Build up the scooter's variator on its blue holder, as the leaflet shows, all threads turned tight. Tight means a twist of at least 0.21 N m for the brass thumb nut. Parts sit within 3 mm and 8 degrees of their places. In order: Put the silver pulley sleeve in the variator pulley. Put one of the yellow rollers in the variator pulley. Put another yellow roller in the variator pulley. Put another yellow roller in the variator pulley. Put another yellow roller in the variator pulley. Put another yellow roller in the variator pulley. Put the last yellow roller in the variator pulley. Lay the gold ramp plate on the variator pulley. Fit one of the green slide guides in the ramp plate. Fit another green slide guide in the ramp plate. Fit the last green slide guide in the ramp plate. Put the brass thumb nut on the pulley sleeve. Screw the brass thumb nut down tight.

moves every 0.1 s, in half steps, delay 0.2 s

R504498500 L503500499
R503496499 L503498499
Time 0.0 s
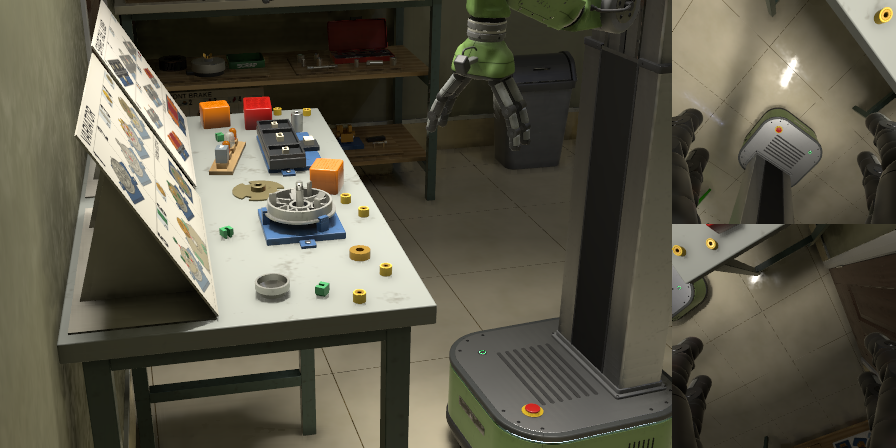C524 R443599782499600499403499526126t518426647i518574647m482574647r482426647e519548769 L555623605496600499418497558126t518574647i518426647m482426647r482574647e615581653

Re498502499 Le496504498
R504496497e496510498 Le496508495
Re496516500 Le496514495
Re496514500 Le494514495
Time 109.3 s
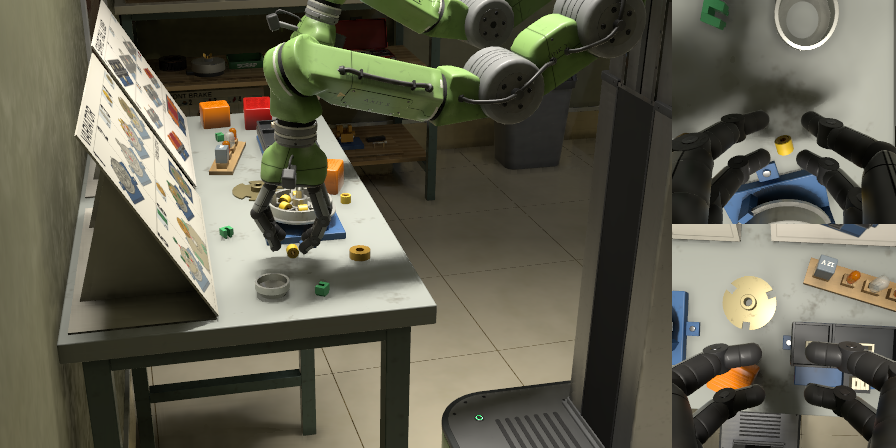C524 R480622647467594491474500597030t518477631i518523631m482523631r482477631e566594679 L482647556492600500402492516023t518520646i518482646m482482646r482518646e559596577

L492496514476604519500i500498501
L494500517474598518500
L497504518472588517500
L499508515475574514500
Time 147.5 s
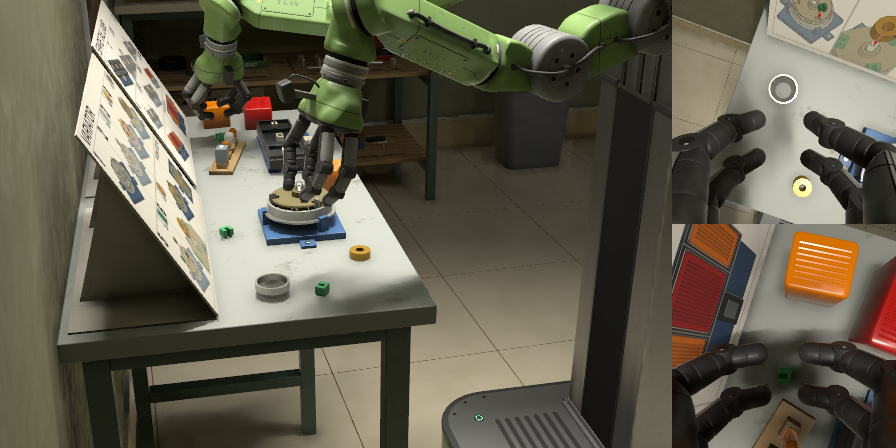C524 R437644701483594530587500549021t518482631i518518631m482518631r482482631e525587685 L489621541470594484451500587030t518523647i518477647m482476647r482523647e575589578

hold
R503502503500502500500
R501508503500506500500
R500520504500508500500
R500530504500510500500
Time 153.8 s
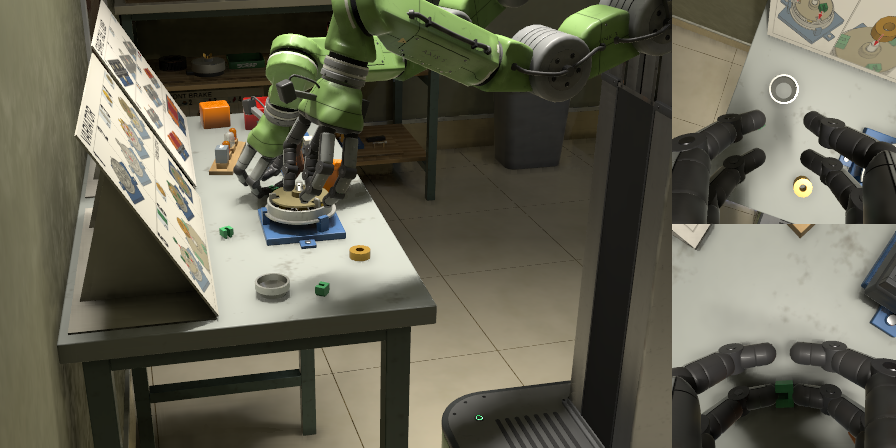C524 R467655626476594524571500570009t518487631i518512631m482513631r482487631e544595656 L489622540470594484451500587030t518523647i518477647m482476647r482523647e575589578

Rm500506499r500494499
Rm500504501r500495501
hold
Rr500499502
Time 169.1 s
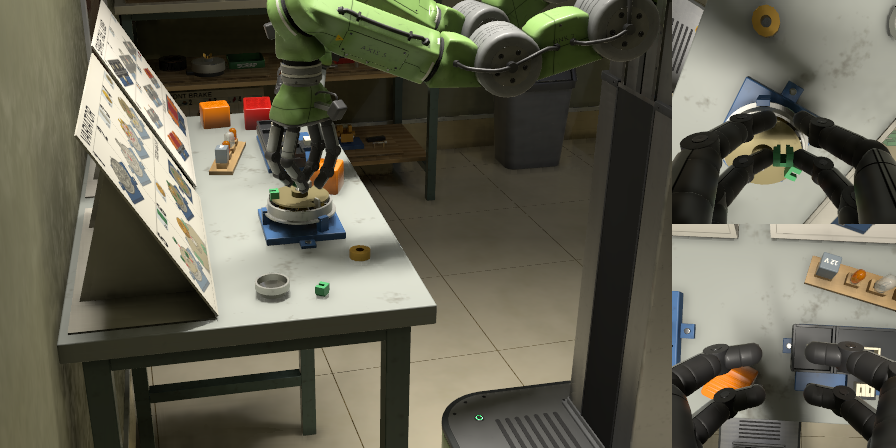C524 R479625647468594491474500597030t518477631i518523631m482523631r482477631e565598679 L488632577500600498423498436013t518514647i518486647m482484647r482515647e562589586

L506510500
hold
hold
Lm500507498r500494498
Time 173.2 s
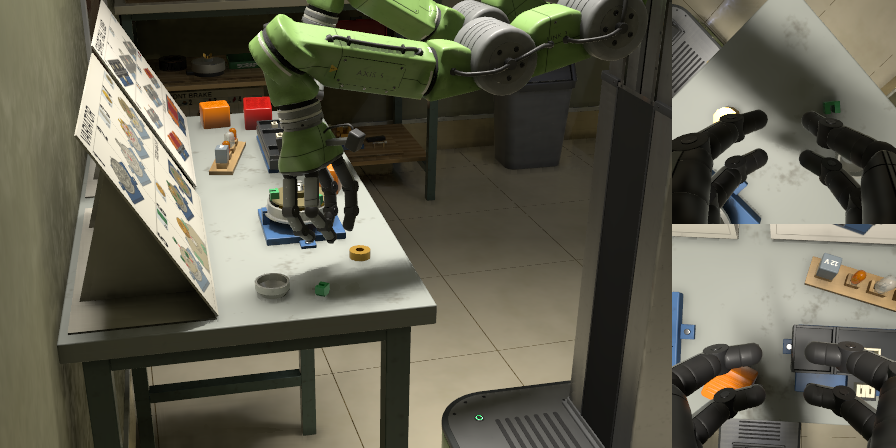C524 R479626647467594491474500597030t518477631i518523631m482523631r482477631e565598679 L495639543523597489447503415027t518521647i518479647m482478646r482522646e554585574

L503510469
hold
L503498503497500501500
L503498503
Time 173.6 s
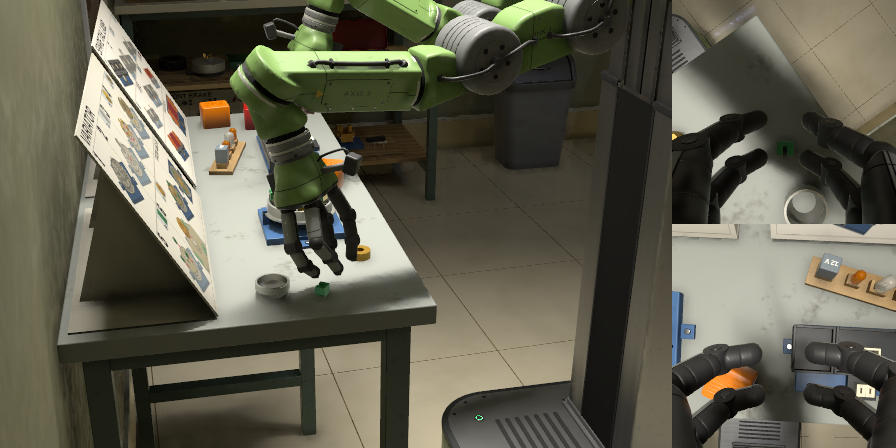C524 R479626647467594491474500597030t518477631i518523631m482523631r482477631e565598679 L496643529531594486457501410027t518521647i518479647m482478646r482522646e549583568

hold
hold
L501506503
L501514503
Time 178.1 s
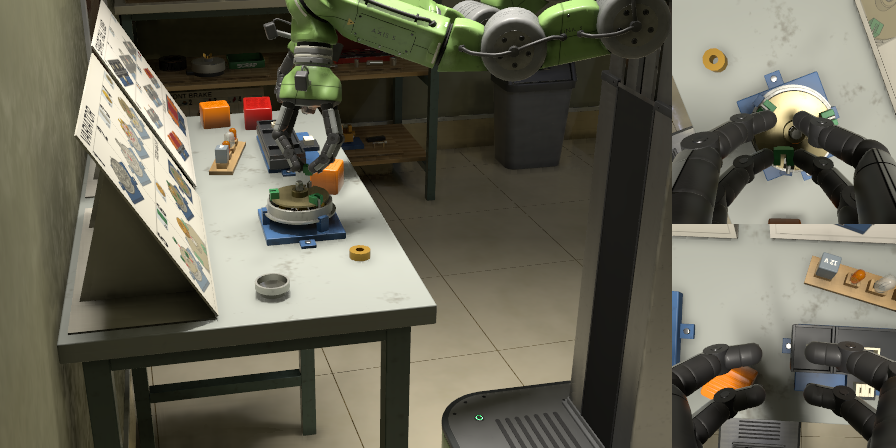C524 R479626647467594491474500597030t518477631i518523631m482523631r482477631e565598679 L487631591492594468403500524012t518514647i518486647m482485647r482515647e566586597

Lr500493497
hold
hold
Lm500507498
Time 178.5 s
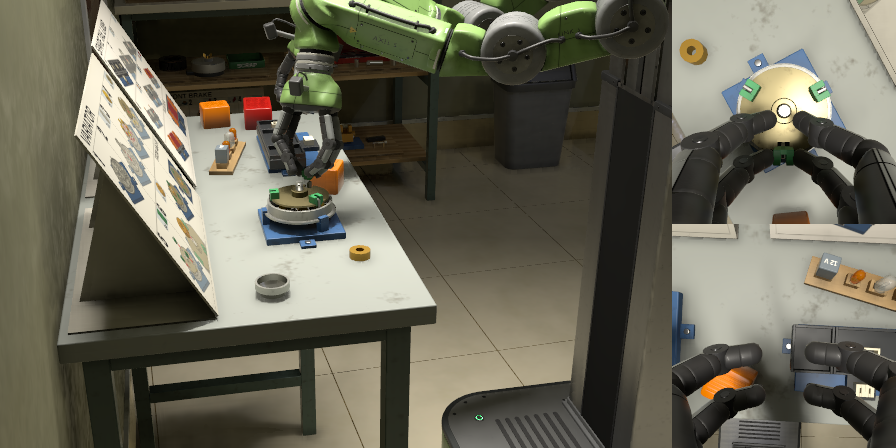C524 R479626647467594491474500597030t518477631i518523631m482523631r482477631e565598679 L486634595489594467406500533012t518514647i518486647m482485647r482515647e567588599

hold
L502504501497500501500
L502508501495502502500
L502510501m500507497
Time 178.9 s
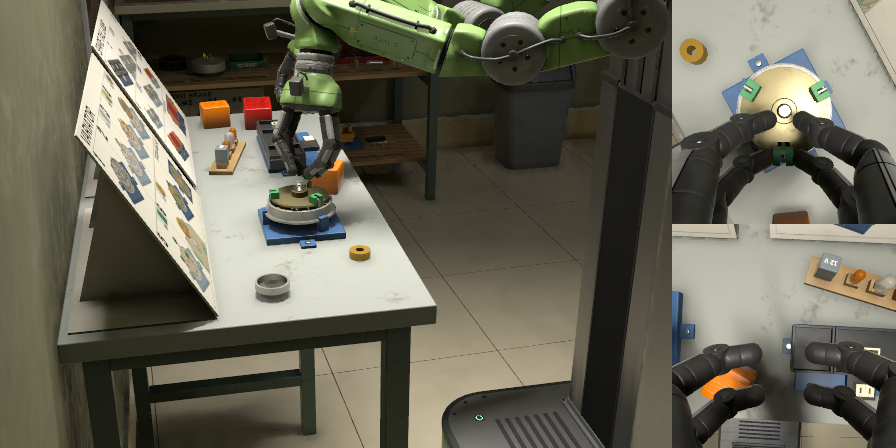C524 R479626647467594491474500597030t518477631i518523631m482523631r482477631e565598679 L486634595489594468406500533012t518514647i518486647m482485647r482515647e567588599

L503508499499500502500m500508497
L503506499
L502506501
L502506501
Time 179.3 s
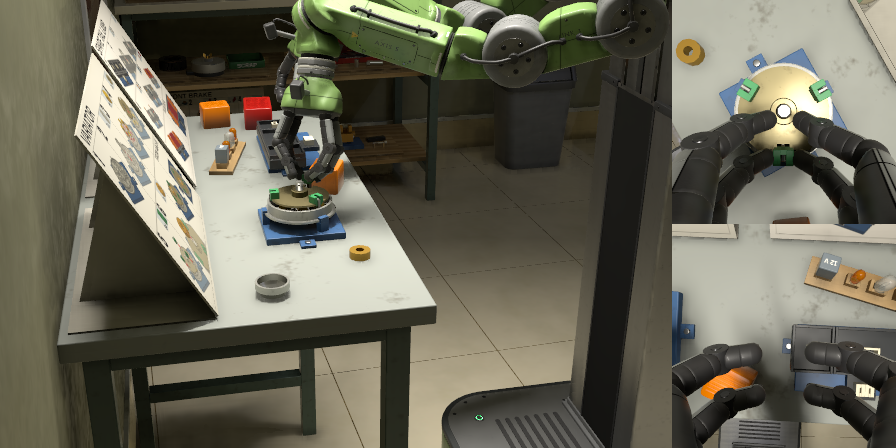C524 R479626647467594491474500597030t518477631i518523631m482523631r482477631e565598679 L486636595488593466406500533012t518514647i518486647m482485647r482515647e568589599

L502504501r500492497
L503502499
hold
Lm500508497
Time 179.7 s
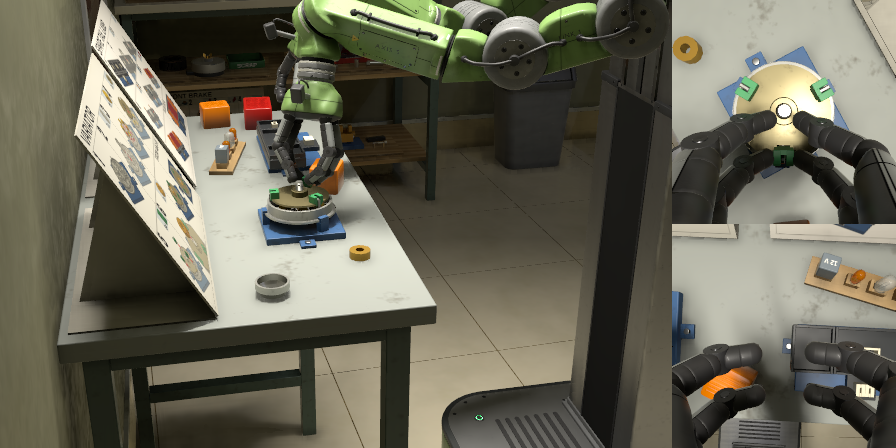C524 R479626647467594491474500597030t518477631i518523631m482523631r482477631e565598679 L486638595488593466406500533012t518514647i518486647m482485647r482515647e568590599

hold
Lt500502500i500498500m500506497r500494498
Lt500506500i500493500m500501498r500499498
Li500494500m500500498r500500498
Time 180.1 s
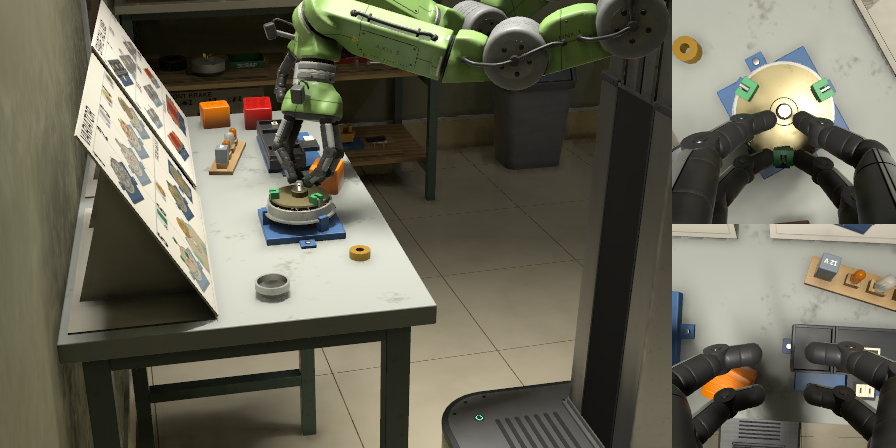C524 R479626647467594491474500597030t518477631i518523631m482523631r482477631e565598679 L486638595488593466406500533012t518514647i518486647m482485647r482515647e568590599

Lm500500498r500501498
Lm500499499r500501499
Lm500499500r500502500
Lm500498501r500502501
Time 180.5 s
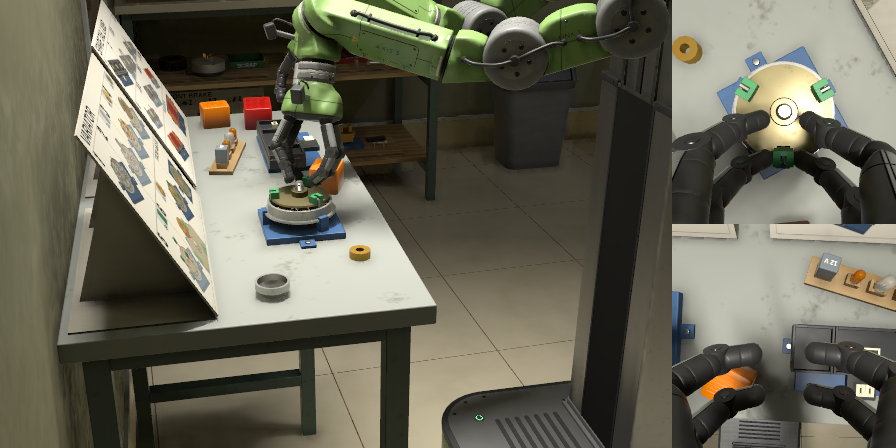C524 R479626647467594491474500597030t518477631i518523631m482523631r482477631e565598679 L486638595488593466406500533024t518520647i518480647m482484645r482516645e568590599

Lm500497502r500503502
hold
Lm500498501r500502501
hold
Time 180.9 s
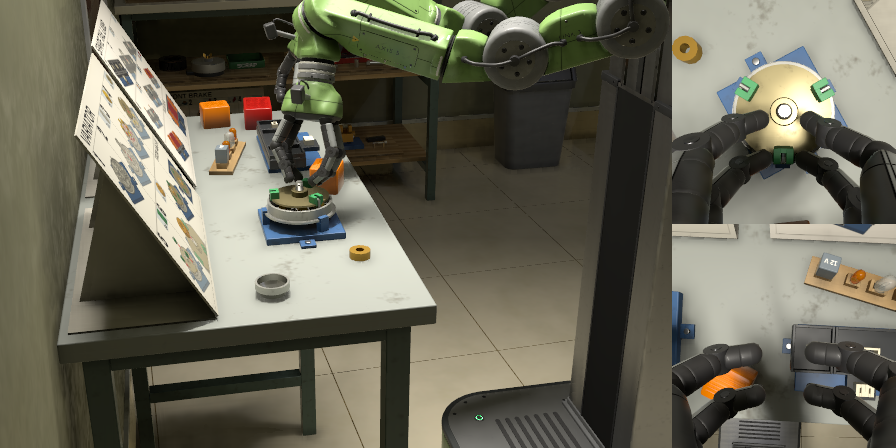C524 R479626647467594491474500597030t518477631i518523631m482523631r482477631e565598679 L486638595488593466406500533024t518520647i518480647m482481646r482519646e568590599

L502498501m500499500
L502492501
L503484499
L508468490500498500500
L514454480500494500500
L525448458500488500500
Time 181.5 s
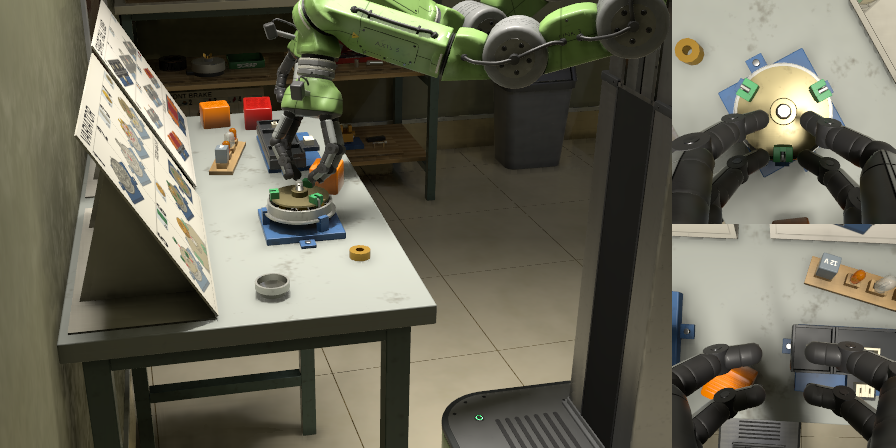C524 R479626647467594491474500597030t518477631i518523631m482523631r482477631e565598679 L486636595488593466406500533024t518520647i518480647m482480647r482520647e568589599

L536456441498484499500
L535470443498486499500
R503498499 L527484459500490500500
L514494480
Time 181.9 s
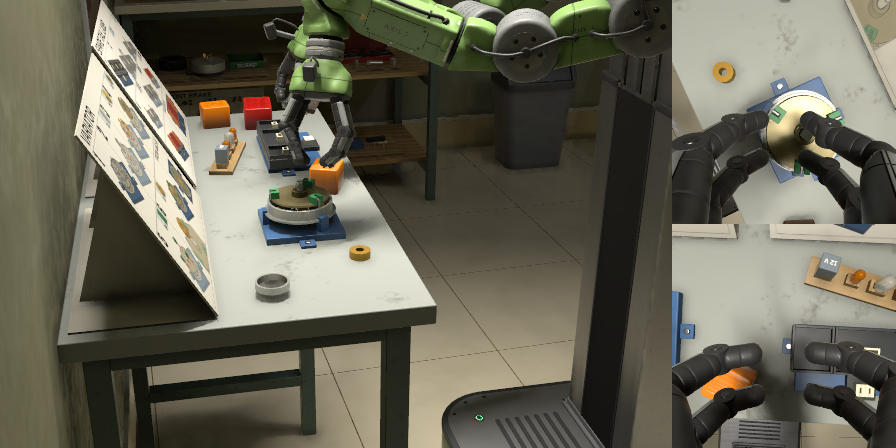C524 R479626647468594491474501597030t518477631i518523631m482523631r482477631e565598679 L491626586490593465403499525024t518520647i518480647m482480647r482520647e571586596

L505498493
hold
hold
hold
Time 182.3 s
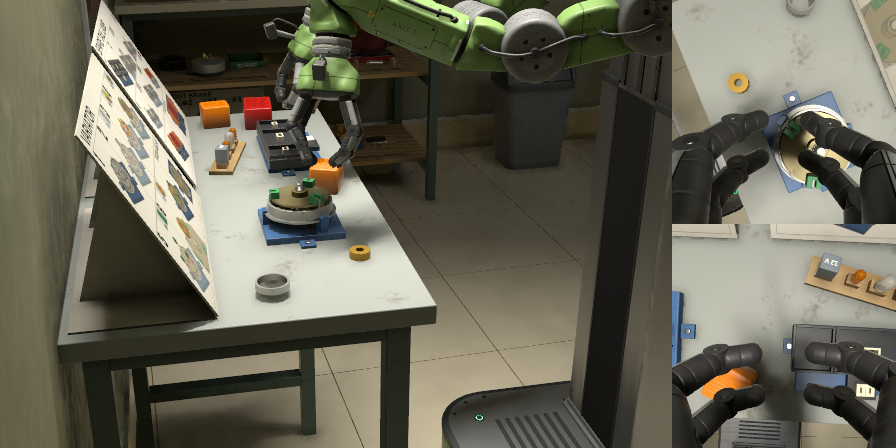C524 R479625647467594491474500597030t518477631i518523631m482523631r482477631e565598679 L493625582491593465403499522024t518520647i518480647m482480647r482520647e573586594

hold
Lt500502501i500498501m500498501r500502501
Lt500514504i500486504m500486504r500514504
Lt500533504i500467504m500467504r500533504
Lt500545500i500455500m500458501r500545500
Lt500538496i500460496m500460496r500540496
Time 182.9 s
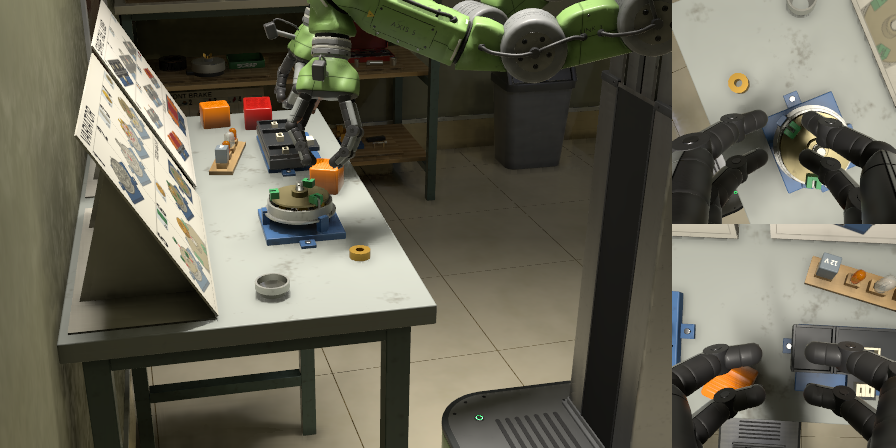C524 R479625647467594491474500597030t518477631i518523631m482523631r482477631e565598679 L493625582491593465403499522032t518524648i518476648m482476648r482524648e573586594

hold
Lt500509497
hold
hold
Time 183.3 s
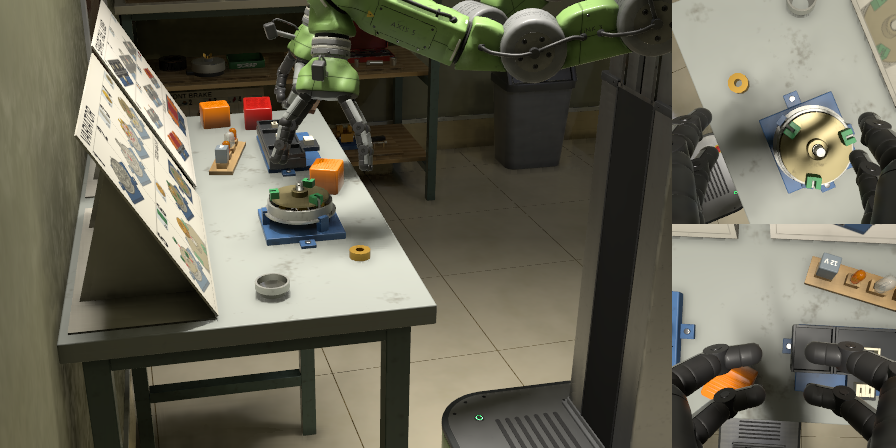C524 R479626647467594491474500597030t518477631i518523631m482523631r482477631e565598679 L493625582491593464403499522126t518571648i518430648m482430648r482571648e573586594

hold
L507500494503486503500t500489500i500505500m500505500r500495500
L512504485507466509500t500487500i500511500m500511500r500489500
L518510475514440518500t500488500i500511500m500511500r500489500
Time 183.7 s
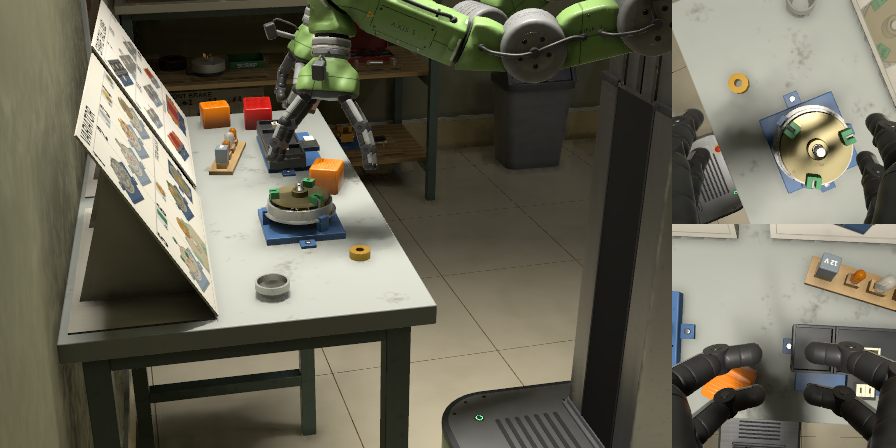C524 R479625647467594491474500597030t518477631i518523631m482523631r482477631e565598679 L493625582491593464403499522126t518574646i518426647m482426647r482574647e573586594

L524518466521420523500t500493499i500510499m500511499r500490499
L526522461523406524500t500494500i500510499m500511499r500490499
L527526459524400522500t500495500i500510500m500511500r500490500
L525526463523400519500t500495500i500511500m500512500r500488500
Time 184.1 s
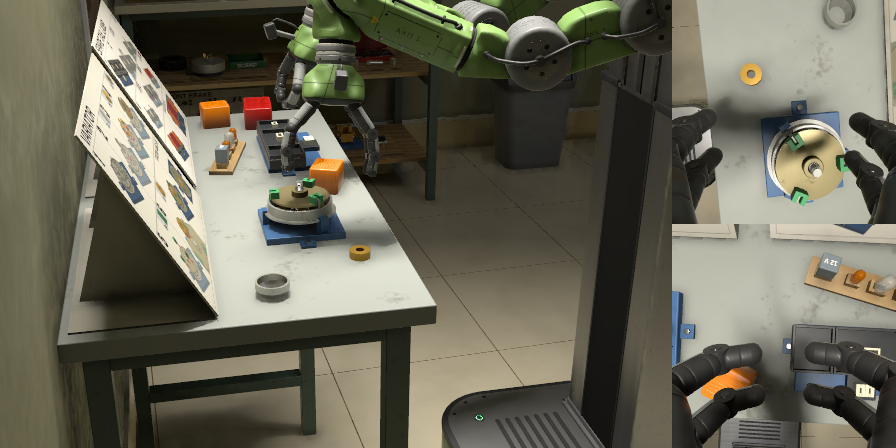C524 R479626647468594491474500597030t518477631i518523631m482523631r482477631e565598679 L496627578493595471402488484105t518560647i518439647m482439647r482561647e575589592

L524526464522402515500t500494500i500512498m500513496r500488498
L524528464522402510500t500493500i500511495m500512493r500489495
L524530464521400508500t500492500i500512489m500513487r500488488
L524532464518398505500t500492498i500513486m500512488r500487486
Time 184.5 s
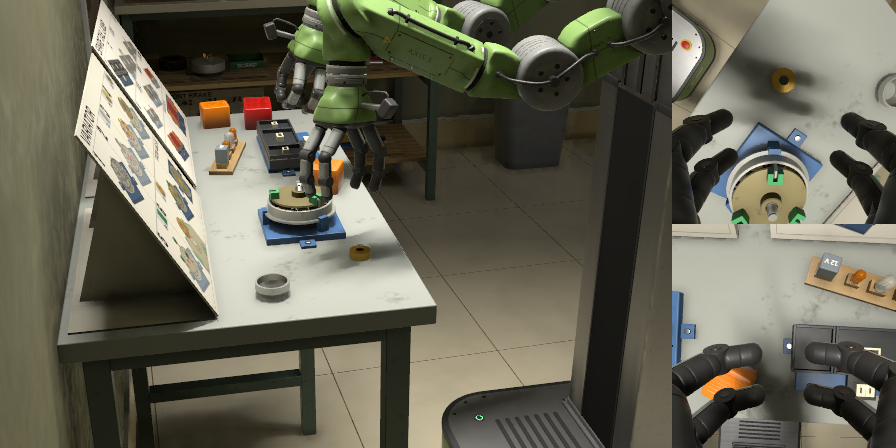C524 R479625647467594491474500597030t518477631i518523631m482523631r482477631e565598679 L501633570496599483439485422084t518553646i518452646m482454646r482547646e577595588

L521530467516402502500t500491494i500511489m500511491r500489489
L516524476513424501500t500491490i500510494m500510496r500490494
L510516485508450501500t500490487i500509498r500491498
L507508494504474500500t500489490i500505500m500505500r500495500
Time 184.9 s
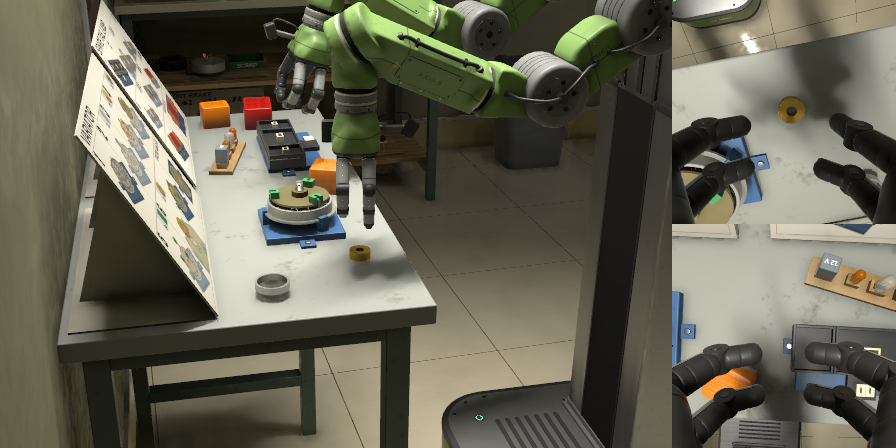C524 R479625647467594491474500597030t518477631i518523631m482523631r482477631e565598679 L506640563500600496506496400057t518542644i518469632m482470632r482531632e577601583

Lt500491494i500505500m500505500r500495500
L502498501500500500500t500493498i500504500r500496500
Lt500493499r500497500
hold
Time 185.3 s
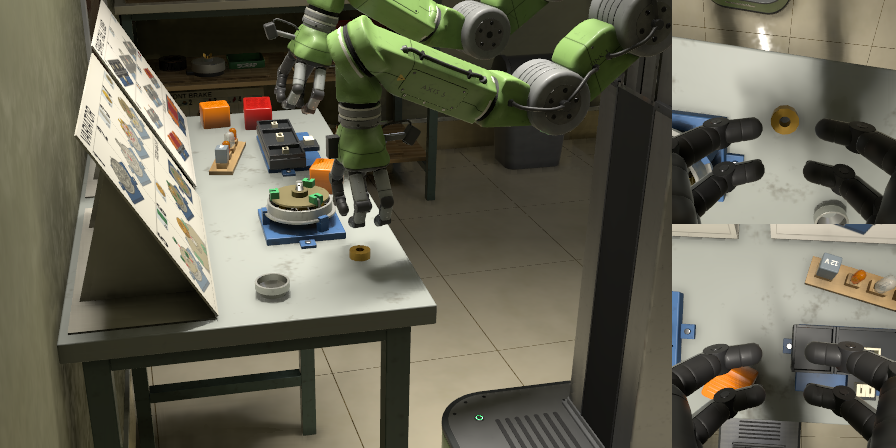C524 R479625647467594491474500597030t518477631i518523631m482523631r482477631e565598679 L507642561501600500530500404036t518529631i518477631m482478631r482523630e577602582

Lt500496500
Lt500500499i500502499m500502499r500498499
Lt500498498i500507497m500507497r500493497
Lt500501500i500501500m500500499r500500501
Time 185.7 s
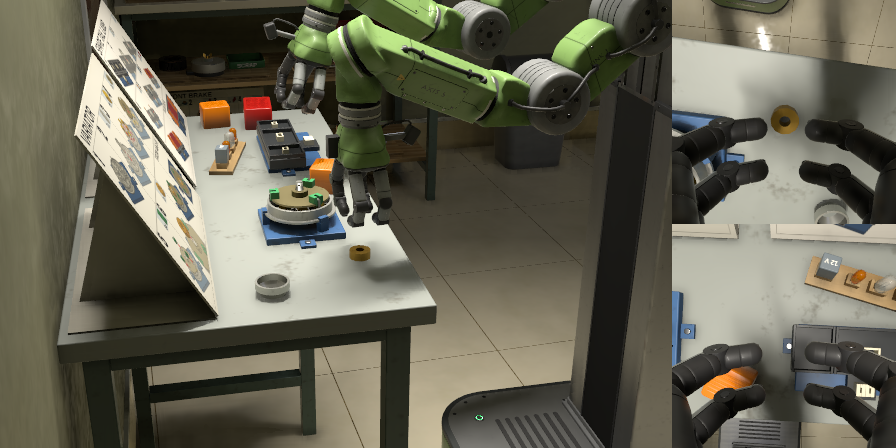C524 R479625647467594491474500597030t518477631i518523631m482523631r482477631e565598679 L507642561500600500529500404026t518522630i518480631m482480631r482520630e577602582

Lt500498501i500498501m500498501r500502501
L502500501
L502506501
L502514501
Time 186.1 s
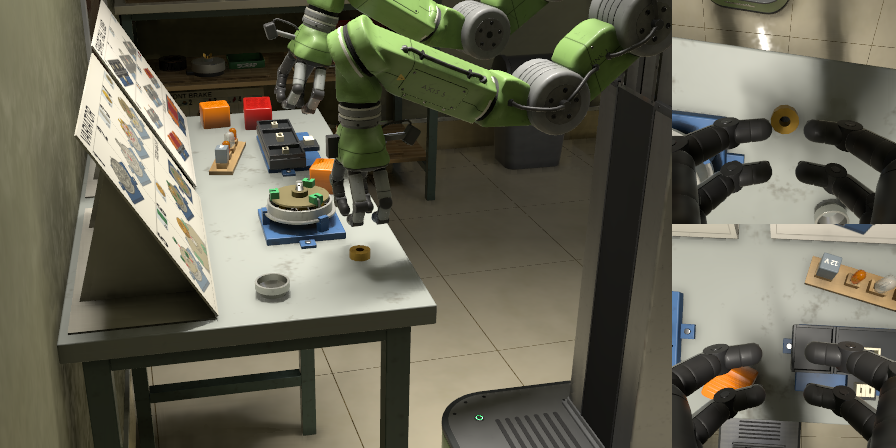C524 R479625647467594491474500597030t518477631i518523631m482523631r482477631e565598679 L507642561500600500529500404023t518521630i518483630m482482629r482518630e577602582

L502526501
L500534500
L500538500
L503540499
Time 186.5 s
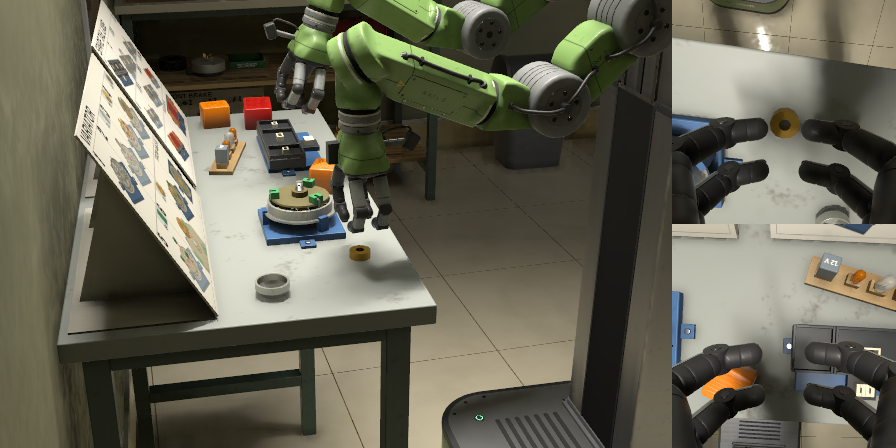C524 R479625647467594491474500597030t518477631i518523631m482523631r482477631e565598679 L507645561501600500529500404023t518519630i518480630m482481630r482520630e578604582

L503538499
L502534501
L500524500
L500514500
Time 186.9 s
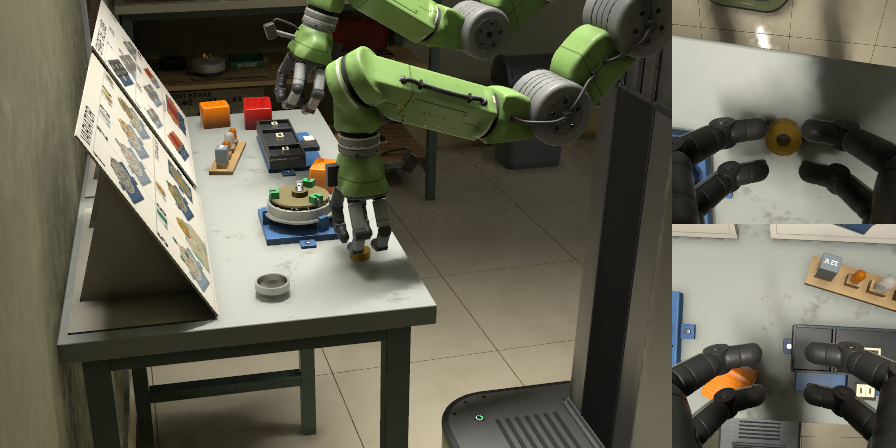C524 R479625647467594491474500597030t518477631i518523631m482523631r482477631e565598679 L507654560501600500529500404023t518519630i518480630m482481630r482520630e579607582

hold
hold
hold
Lt500495500i500504500m500504500r500496500
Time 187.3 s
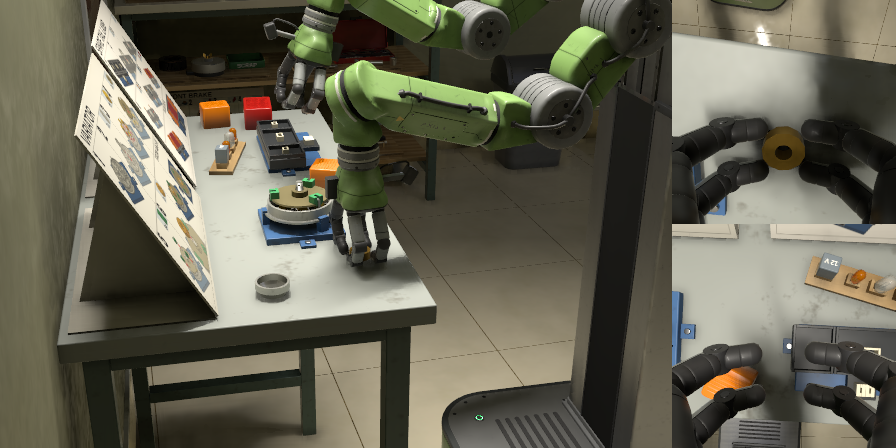C524 R479625647467594491474500597030t518477631i518523631m482523631r482477631e565598679 L506658560501600500529500404023t518519630i518480630m482481630r482520630e579608582

Li500505500m500505500r500495500
Li500505500m500505500
Lt500497500i500505500m500505500r500495500
Li500505500m500505500r500495500
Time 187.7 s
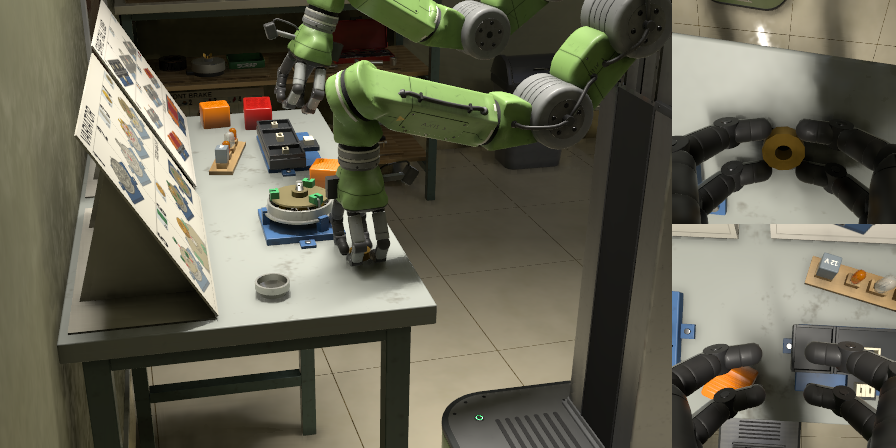C524 R479625647467594491474500597030t518477631i518523631m482523631r482477631e565598679 L507657560500600500529500404015t518515630i518484631m482484631r482516630e579608582

Lt500502500i500499500r500495500
Lt500498498i500505497m500505497r500495497
Lt500493495i500512492m500512492r500489493
Lt500489494i500517490m500515490r500486490
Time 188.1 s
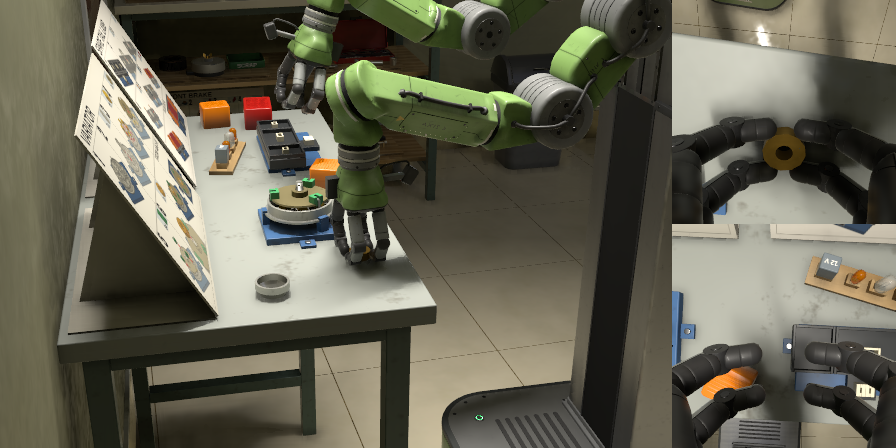C524 R479625647467594491474500597030t518477631i518523631m482523631r482477631e565598679 L506657560500600500529500404013t518515631i518486631m482488631r482512631e579608582

hold
Lr500485490
hold
L502494501t500492494r500486491
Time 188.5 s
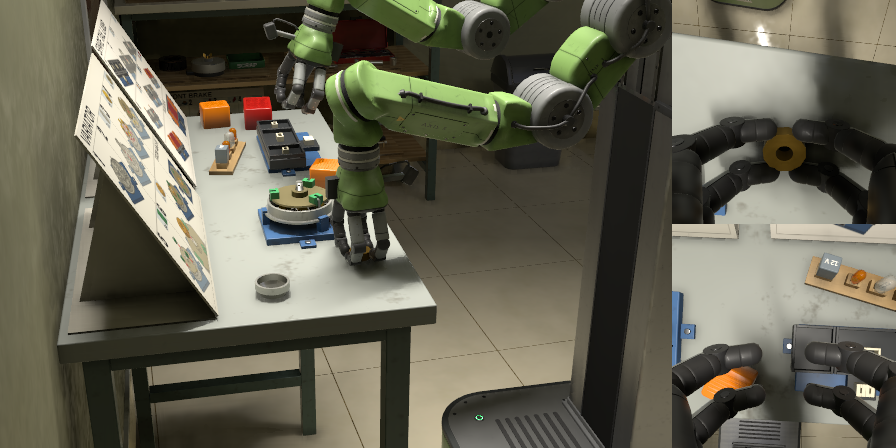C524 R479625647467594491474500597030t518477631i518523631m482523631r482477631e565598679 L507658560500600500529500404010t519513630i518487630m482489630r482512630e579608582

L502486501i500516490
L502482501
hold
hold
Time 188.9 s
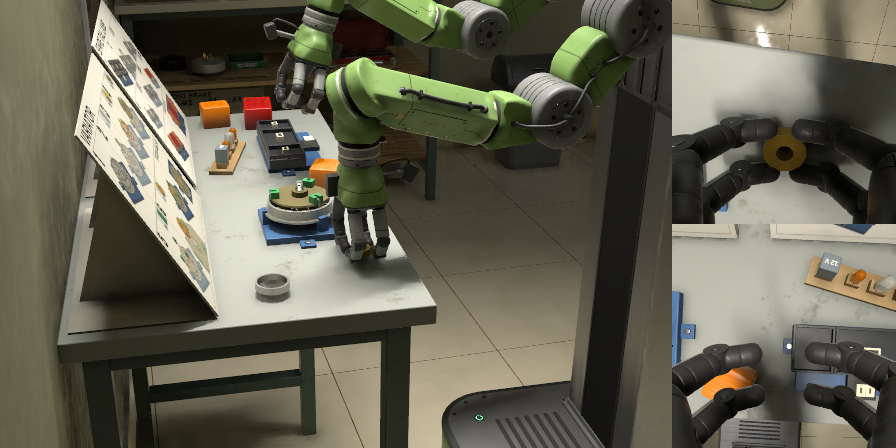C524 R479625647467594491474500597030t518477631i518523631m482523631r482477631e565598679 L507656560500600500529500404009t519513629i518487630m482490630r482512630e579608582

Lt500491495i500517489m500515489r500483489
Lt500490494i500519488m500517488r500481488
Li500520487m500518487r500480487
Lt499491494r500481487
Li500519488m500517488
L501498503r500482488
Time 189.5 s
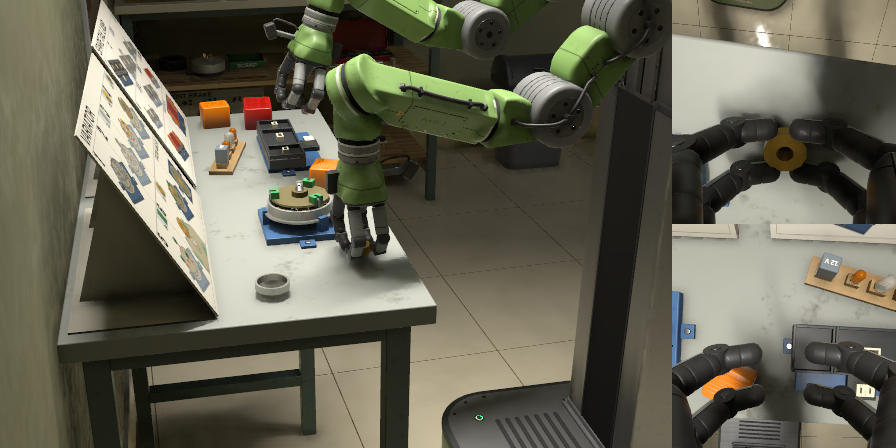C524 R479625647467594491474500597030t518477631i518523631m482523631r482477631e565598679 L507655560500600500529500404007t519511628i518487630m482490630r482512630e579607582

hold
Lt499492495i500518489m500516489
hold
Li500517489m500515489r500483489
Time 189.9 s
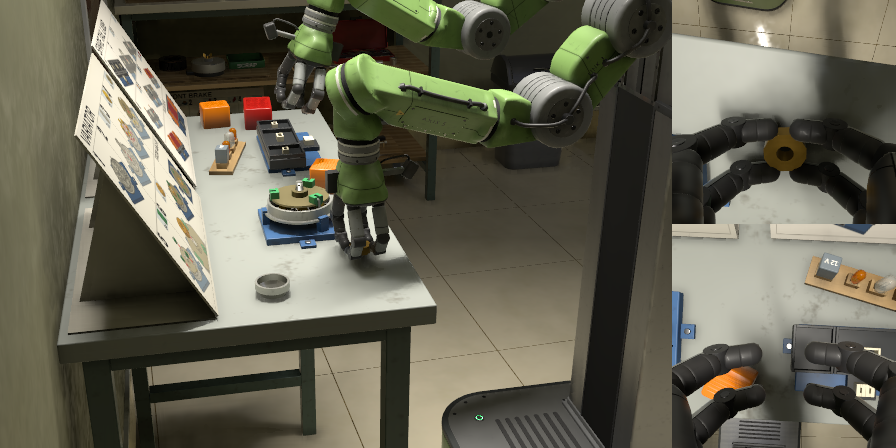C524 R479625647467594491474500597030t518477631i518523631m482523631r482477631e565598679 L506655561500600500529500404008t519511629i518488630m482490630r482512630e579607582

L499490504500490500500t499493495
L495478509500474500500m500515490r500484490
L484460520499448502500i500516489
L474444533500420500500
